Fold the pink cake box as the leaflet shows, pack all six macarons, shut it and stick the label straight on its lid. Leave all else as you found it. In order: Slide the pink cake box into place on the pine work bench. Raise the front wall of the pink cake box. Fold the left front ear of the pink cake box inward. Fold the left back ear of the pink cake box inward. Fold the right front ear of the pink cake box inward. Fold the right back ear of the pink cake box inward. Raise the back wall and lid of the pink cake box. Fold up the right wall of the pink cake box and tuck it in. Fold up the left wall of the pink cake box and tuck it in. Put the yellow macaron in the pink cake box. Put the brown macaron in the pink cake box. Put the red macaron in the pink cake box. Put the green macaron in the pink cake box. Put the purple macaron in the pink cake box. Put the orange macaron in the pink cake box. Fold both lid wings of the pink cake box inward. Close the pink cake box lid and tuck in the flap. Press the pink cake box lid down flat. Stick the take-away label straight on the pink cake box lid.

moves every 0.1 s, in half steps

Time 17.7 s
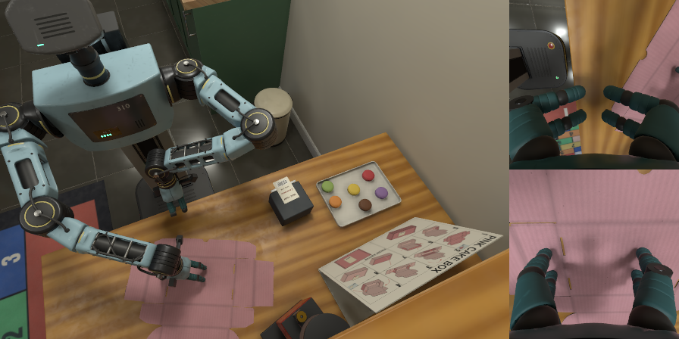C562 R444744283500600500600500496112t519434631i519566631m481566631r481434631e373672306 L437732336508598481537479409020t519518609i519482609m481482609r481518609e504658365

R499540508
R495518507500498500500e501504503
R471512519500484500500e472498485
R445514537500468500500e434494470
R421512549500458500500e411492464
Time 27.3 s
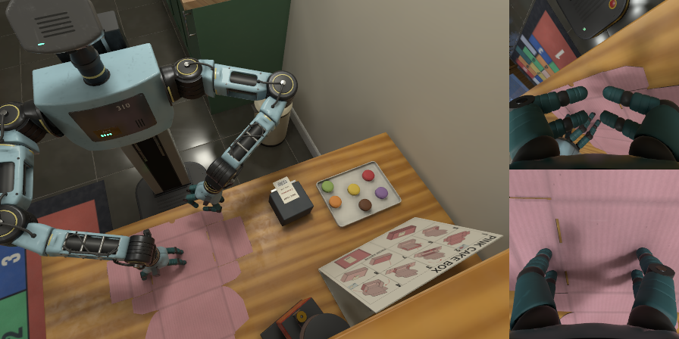C562 R426748289500600499593500537112t518434631i519566631m481566631r481434631e353670299 L455732336461591488591536478015t519517608i519486607m481485607r481515607e520662403

L487506484487538472500
Rm500496501 L486508486487538472500
L484508487487538473500m500498501
L481510488485536473500
Rt501504502 L476512491486536471500
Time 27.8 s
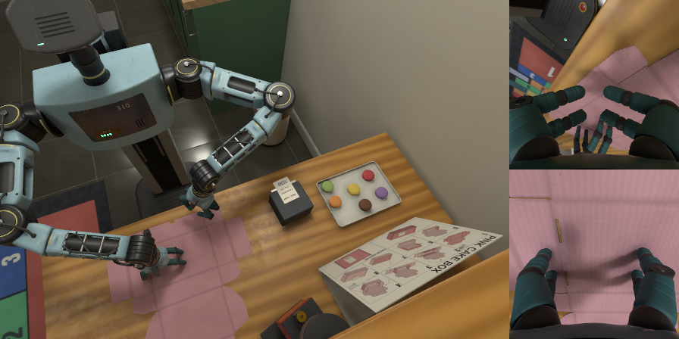C562 R426748289500600499593500537112t519434631i519566631m481566631r481434631e353670299 L452734333478597488586513450020t519518609i519482609m481482609r481517609e518662392

Ri500497502 L472514494486536471500
L470516495487538472500
L471516497487538473500e475498443
Rr500505502 L471516497487538473500e473494442
Rt500504501 L471516497487538473500
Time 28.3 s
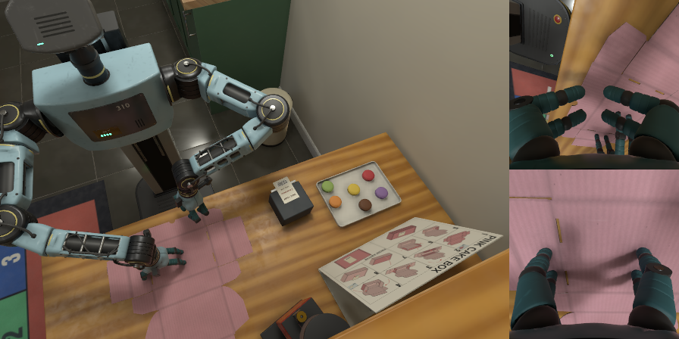C562 R426747289500600499593500537112t519434631i519566631m481566631r481434631e353670299 L447738332494598482569491428020t519518609i519482609m481482609r481517609e514662380

L471516497487538472500
L472516496487536472500
L472516496485536473500
L472520496487536473500
Rm500497502 L474538496488534476500
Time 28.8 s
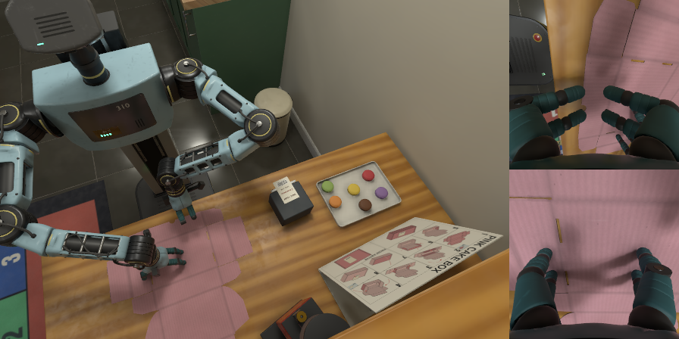C562 R426748289500600499593500537112t519434631i519567631m481566631r481434631e353670299 L441742331508596472543472414020t519518609i519482609m481482609r481518609e506662368

Rt499503502 L481556495491528479500
L487562495494518487500
Ri500496501 L496554494496508494500
R497514503m500496501 L500534496
Rt500504501
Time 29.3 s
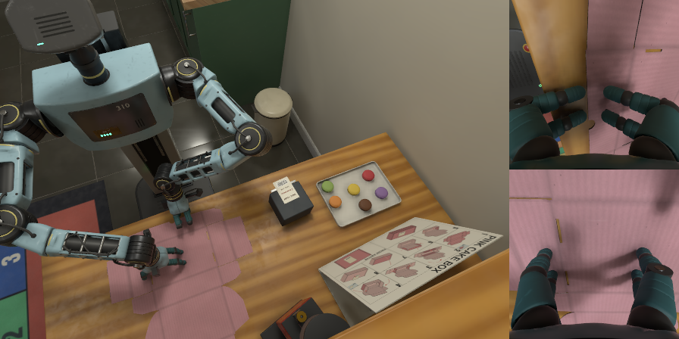C562 R426747289500600499593500537112t518434632i519566631m481566631r481434631e353670299 L439752330512594468532466412019t519518609i519483608m481483608r481518609e500668362

hold
hold
L502504494i500499502m500498502
Rt500503501 L504504491
L505504487i500498503m500497503
Ri500496502 L506504485
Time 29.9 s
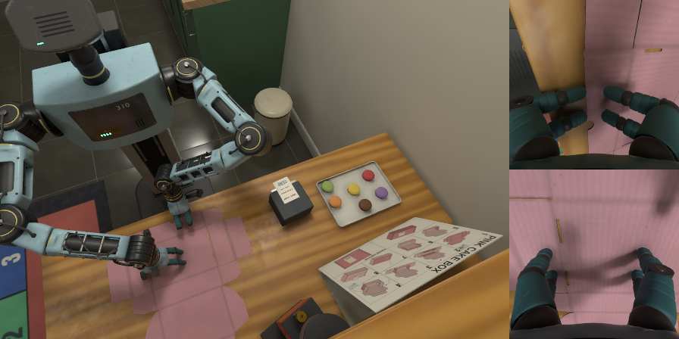C562 R426748289500600499593500537112t518434631i519566631m481566631r481434631e353670299 L440752329512594468532466411019t519518609i519483608m481483607r481518609e500668362

L506504485i500497503
Rr500504501 L506504485i500497503m500497503
Lm500497503
Li500499503m500498503
Ri500495502 Li500499503m500499503
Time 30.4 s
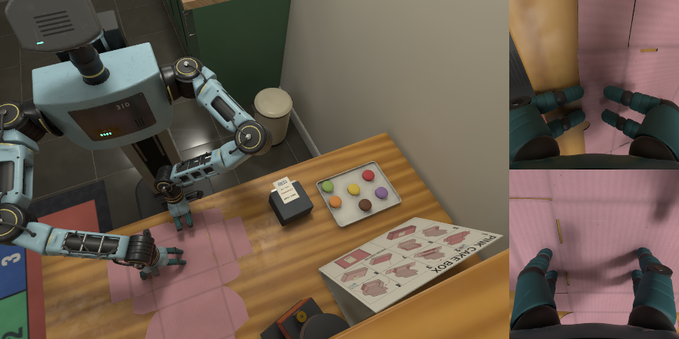C562 R425747289500600499593500537112t518434631i519567631m481566631r481434631e353670299 L440751328512594468532466411021t519518609i519481608m481481608r481518609e500667362

Li500500503
Rt501503501m500496502 Lm500499503
Li500501503m500500503
L504504491
L504496489i500501503m500500503
L505490487
Rt500502501 L504486489i500502502m500501502
L504482489i500504500m500503500
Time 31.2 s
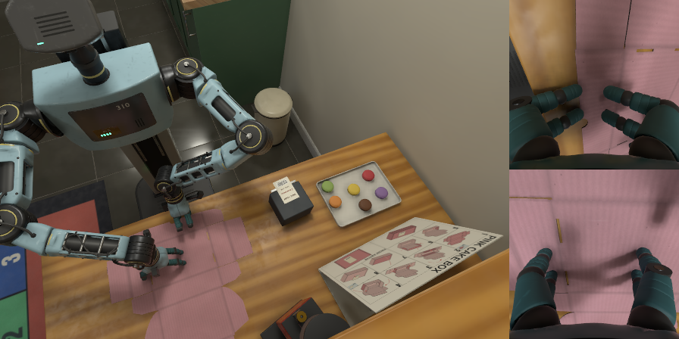C562 R426747289501600499593500537112t519434631i519566631m481566631r481434631e353670299 L440750327512594468532466411024t519518609i519478613m481478613r481518609e501666362

L504478491i500506498
Rm500496501r500504502 L501478492i500507497m500506497
Ri500495501 L501486492i500508496m500507496
Li500508495m500508496
Li500509495m500508495
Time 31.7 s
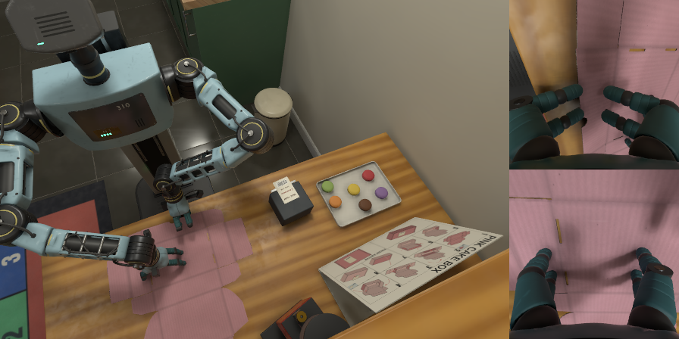C562 R426747289501600499593500536112t519433631i519565631m481565631r481433631e353670299 L441747326512594468532466411022t519518609i519479612m481479612r481518609e501665362

Rt500503501 Li500508495
Li500507495m500507495
Ri500496502m500497501 Li500499499m500500499
Li500496501m500497501
Rt500503501i500496502m500497501r500505502 L499498502i500496502
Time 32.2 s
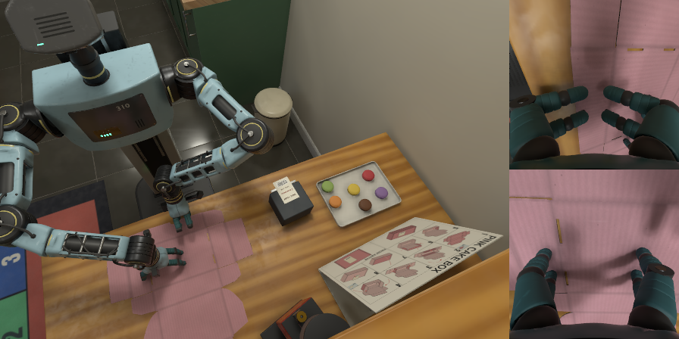C562 R426748289500600499593500536112t519434631i519566631m481565631r481433631e353670299 L441747325512594468532466412017t519518609i519485608m481485608r481518609e501664362

L501498503
Rm500498501
Rt500503501i500496502r500505502
hold
hold
R498518506t500503501r500505502 L495510518500502500500
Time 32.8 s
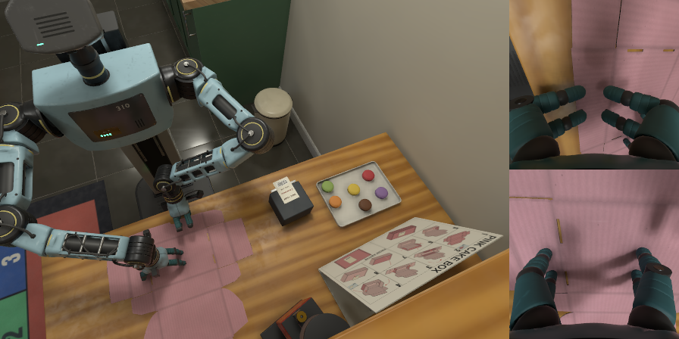C562 R426747289501600499593500536112t519434631i519566631m481566631r481434631e353670299 L441746326512594468532466412019t519518609i519483609m481483609r481518609e502664363

R498520506 L493520529500504500500
L494530526
Ri500496501r500506502 L498534510
R495522507 L504524491
Rt500503502 L505512481
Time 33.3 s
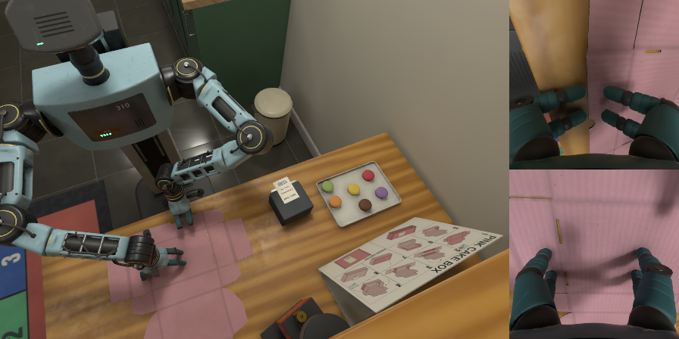C562 R426748289501600499593500536112t519434631i519566631m481566631r481433631e353670299 L440752329511594468530466411019t519518609i519483608m481483608r481518609e501667363

R496520509 L507504475m500499501
R496520509m500498501 L508502475
L509496478i500499502
L507490481
Rt501504502 L506486483m500502501
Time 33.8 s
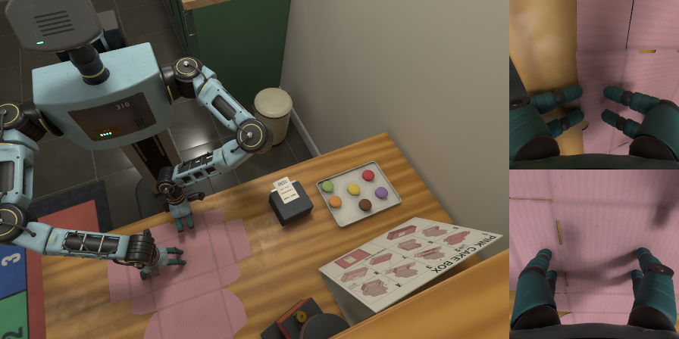C562 R426748289501600499593500536112t518433631i519566631m481566631r481434631e353670299 L441751326511594468530466411024t519518609i519478610m481478610r481518609e501666363

L504482484i500504500m500504500
L504474484i500506498m500506498
Rt501505501 L504468484i500508497m500508497e503472499
L503474486i500509496m500509496e501476498
Ri500497502r500506503 Li500510495m500510496e499484497
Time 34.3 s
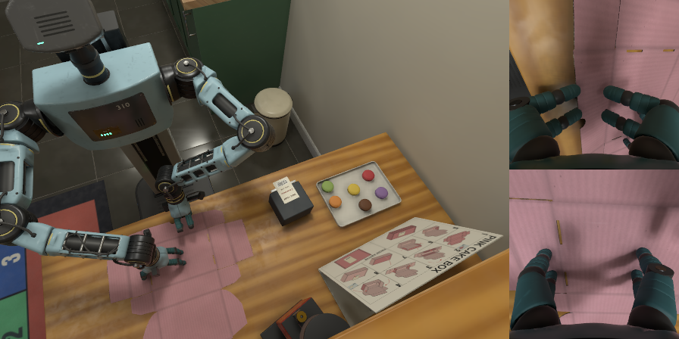C562 R426748289501600499593500536112t518434631i519566631m481566631r481434631e353670299 L442746325511594468530466411025t519518609i519477612m481476612r481518609e502663363

Li500511495m500511495
Li500511495m500511495
Rr500507502 Li500510495m500511495
Rt502505502 Li500509495
Li500508496
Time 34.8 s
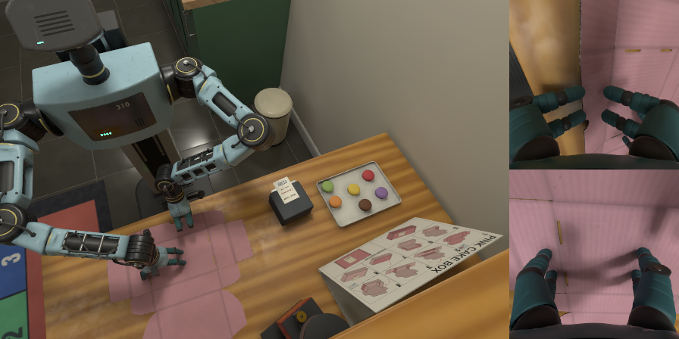C562 R425748289501600499593500536112t518434631i519566631m481566631r481434631e353670299 L442745325511594468530466411019t519518609i519482608m481482608r481518609e502662363

L501502485
Ri500496501
Rm500498500 Li500505499m500506499
Lm500505500
Li500504500
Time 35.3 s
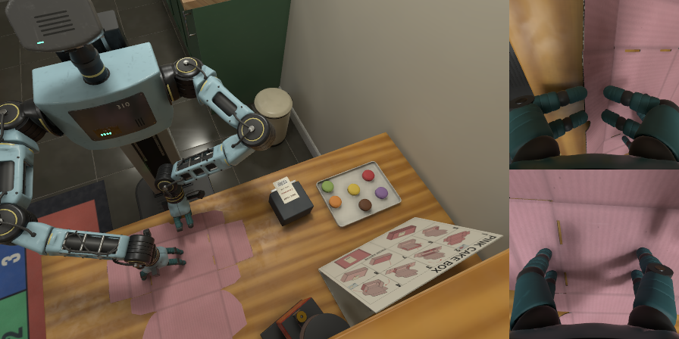C562 R425748289501600499593500536112t519434631i519566631m481566631r481434631e353670299 L442745325511594468530466411017t519518609i519484607m481484607r481518609e502662363

Rm500499501 L502500484m500504501
Ri500495502 L506488474i500503500
L512474464i500503500m500504501
L520466454498500499500i500503500m500504501
L529470447m500503501
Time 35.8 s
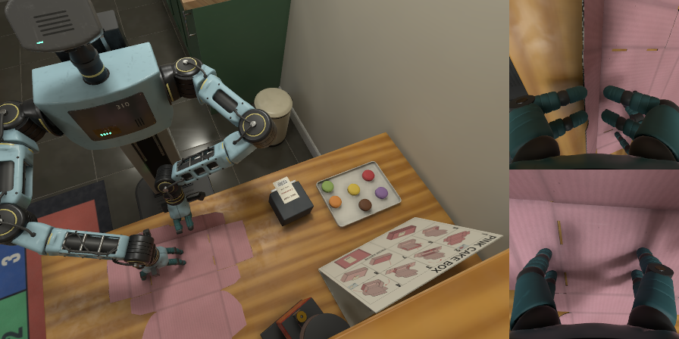C562 R425748289501600499593500536112t519434631i519567631m481566631r481434631e353670299 L443739321510594468529466411017t519518609i519485607m481485607r481518609e503659364

L539484442i500501501
R498518506 L546498441i500499502m500500503
L542516441i500497504m500497504
R498516506 L526524448500500500500i500496502m500496502
R498514506i500494502 L518536453m500496500
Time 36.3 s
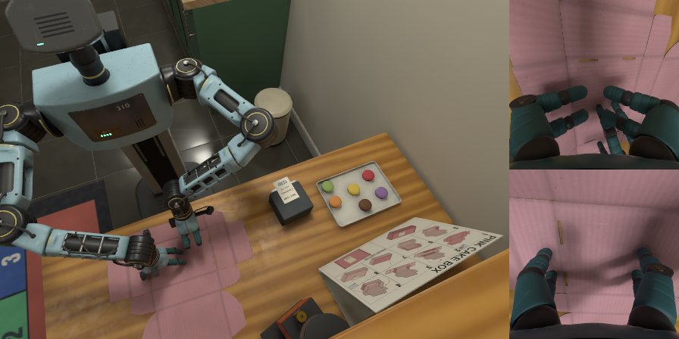C562 R425748289500600499593500537112t519434631i519567631m481567631r481434631e353670299 L451741309511594468530466411018t519518609i519484609m481484610r481518609e504658365

R499514504m500497501 L513542462
L509532478
L503504493
Rt500504502 L496452511
L495418524501496503500t500507501i500492500m500492501r500508501
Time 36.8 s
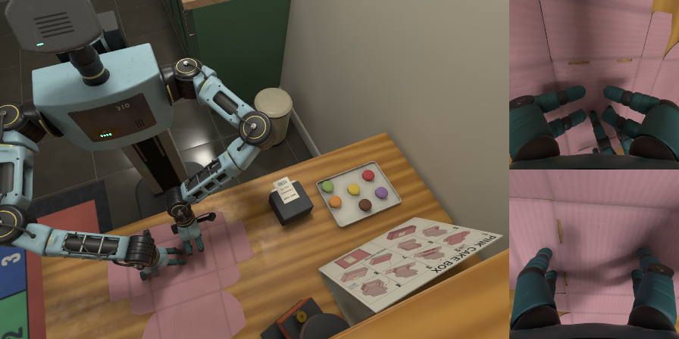C562 R426748289500600499593500537112t519434631i519566631m481566631r481434631e353670299 L452741306511594468530466411020t519518609i519482610m481482609r481518609e503660364

L503418527505486510500t500511504i500489503m500489504r500511504
L513442527510474519500
Ri500494503 L522468521512468524500
L525482518514464525500
L525488518514464525500m500499500
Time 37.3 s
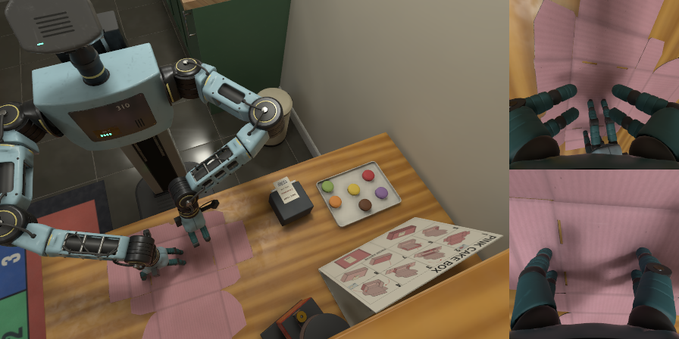C562 R426747289500600499593500537112t519434631i519566631m481566631r481434631e353670299 L455731311503597476551478417041t519529613i519472612m481472613r481528613e509656372

Ri500494502 L525490518515464527500
L526492516515464527500
L528492517513464527500
Rt500505501 L528492517513464527500
Re504508501 L526492516513464527500e519500540
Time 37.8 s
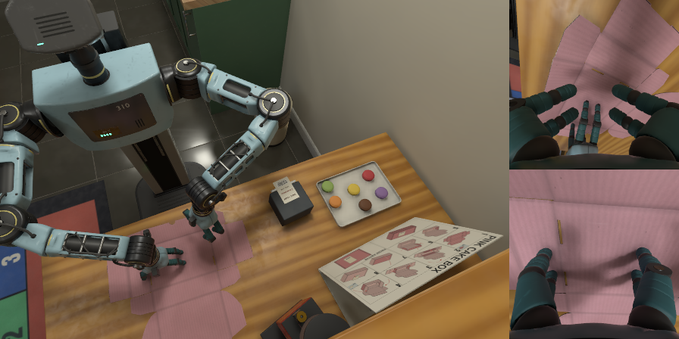C562 R426748289500600500593500537112t519434631i519566631m481566631r481434631e353670299 L461729315488598484574498433041t519529613i519472612m481471613r481528613e514657381

Rm500498501r500507503 L526492516515464527500
L525492518516464525500
L519494522514464525500
Rt500504502 L511496526513464527500
L503500531513464527500
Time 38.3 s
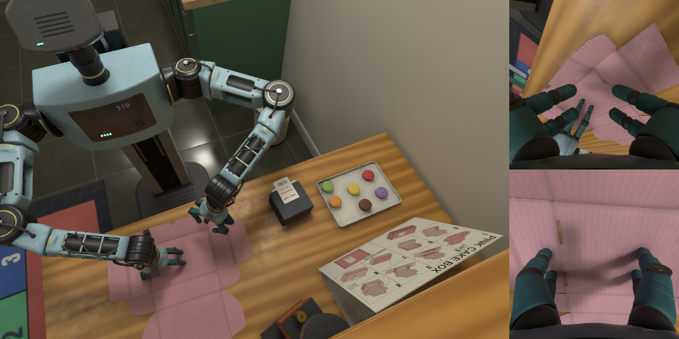C562 R426747289501600499593500537112t519434631i519566631m481566631r481434631e353670299 L465728320473596489588520456041t519529613i519472612m481471613r481528613e517658390

L497502535513464527500
L494504536515464527500
Rr500508502 L492504538515464527500
L490504537513464527500
Rm500499500 L492504538514464525500
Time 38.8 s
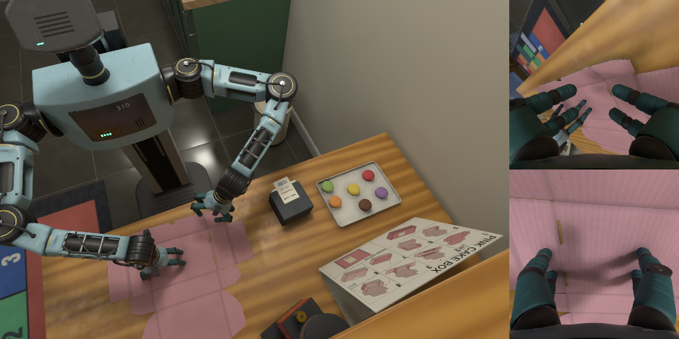C562 R426748289500600499593500537112t519434631i519566631m481566631r481434631e353670299 L463728328457590488590541483041t519529613i519472612m481471613r481528613e520660400

L492504538513464527500
L492504538515464527500
L489504539515464527500
L489504539513464527500
L489504539513464527500
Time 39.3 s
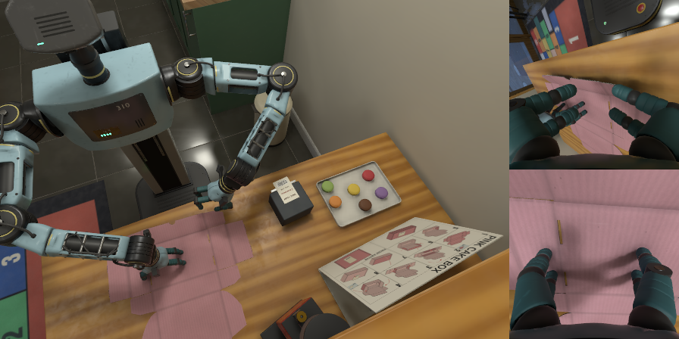C562 R426748289500600500593500537112t519434631i519566631m481566631r481434631e353670299 L461729336444581483581558512041t519529613i519472612m481471613r481528613e520662411

Rr500507503 L493504534512468524500
L496502522509480516500
Rm500499501 L496500511
hold
hold
Rt500505502
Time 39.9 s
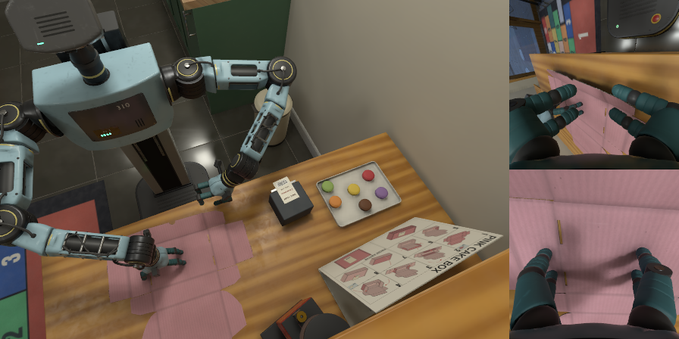C562 R426747289500600499593500537112t518434631i519566631m481566631r481434631e353670299 L460729340439577480573564524041t519529613i519472612m481471613r481528613e520662418

hold
Ri500495501r500507502
hold
L499502497
hold
Ri500495502r500506502
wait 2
L496500494497510492500t500495496i500505497m500505496r500496496
L493500491491522484500t500491496i500509497m500509496r500492496
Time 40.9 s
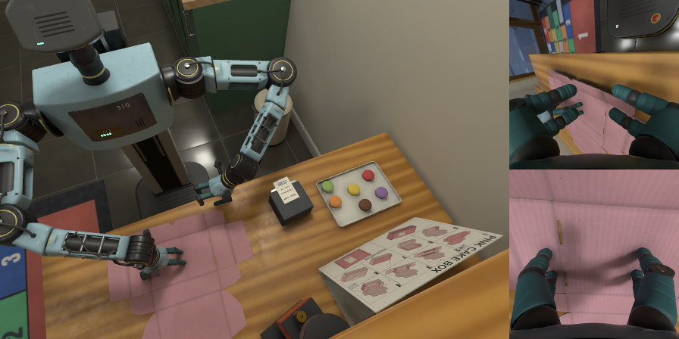C562 R426748289500600499593500537112t518434631i519566631m481566631r481434631e353670299 L460730340440577481574563522039t519528612i519472612m481472612r481528612e520662417

L490500487488532476500t500491497i500509497m500509497r500492497
Rt500505501m500498500 L488500487487536473500t500500499i500501499m500501499r500499499
L489500485487536473500t500494497i500508495m500509495r500491495e503490454
Ri500495503 L489500485486536475500t500497499i500504498m500504498r500496498
Rm500498501r500506503 L490500487486536475500t500493497i500510495m500509495r500491495
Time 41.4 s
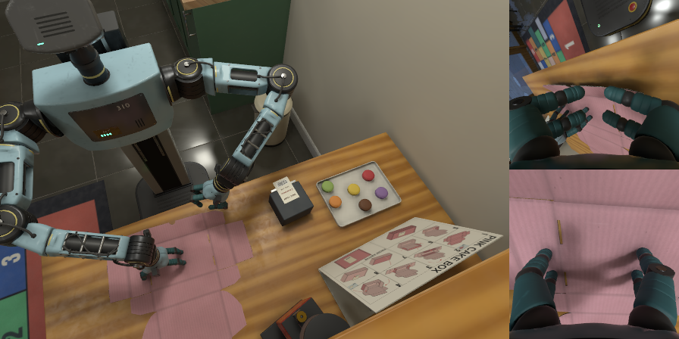C562 R426748289500600499593500537112t518434631i519566631m481566631r481434631e353670299 L458730337450586487587550496019t519518608i519483607m481483607r481517607e520662409

L489502489489534474500t500501502i500499502m500499502r500501502
Rt500504502 L488500487489534474500t500501501
L488502487487534473500t500502502r500503503
Rr500506502 L488500487486536475500
L488502487486536475500
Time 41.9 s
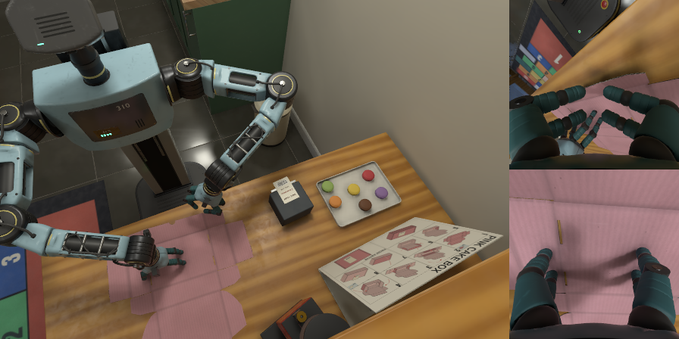C562 R426747289500600499593500537112t518434631i519566632m481566631r481434632e353670299 L456730334464593490590531469019t519518609i519482609m481482609r481518609e520660399

L487502489487536473500
L485506490487536473500
Ri500495501 L479508492487536473500
L477512493486534475500
L474514494486534475500
